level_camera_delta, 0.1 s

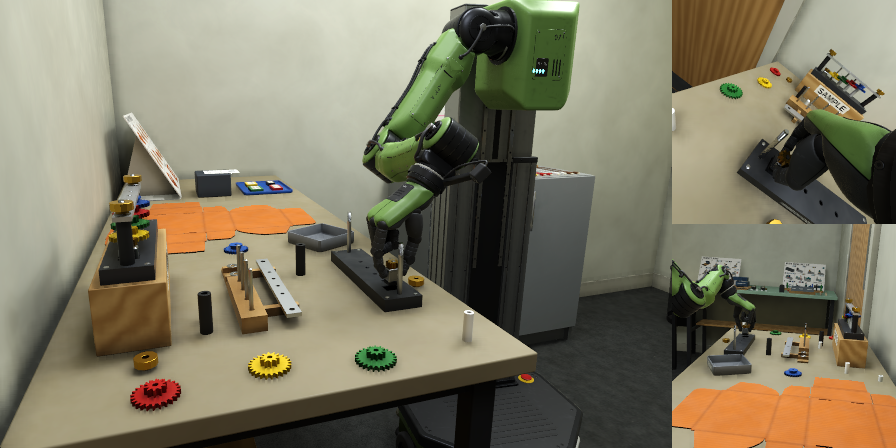R 93 261 744, -1 100 -1, -92 -2 -40, 9, tips 15 32 124, 16 66 125, 6 45 63, -10 43 55. Base. Camera 312, 0 24 97, 100 0 0

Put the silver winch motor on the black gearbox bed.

R500504501499501499491t501512496i502487496r500500500
